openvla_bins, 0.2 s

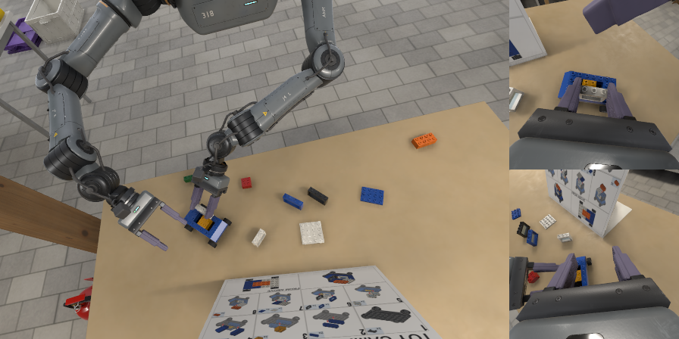R -210 163 655, 73 63 29, -54 78 -32, 65. L -156 118 757, -32 90 28, -83 -41 38, 47. Camera 785, -15 -47 -87

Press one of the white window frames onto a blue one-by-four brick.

128 128 128 128 128 128 177 129 130 133 130 129 127 100
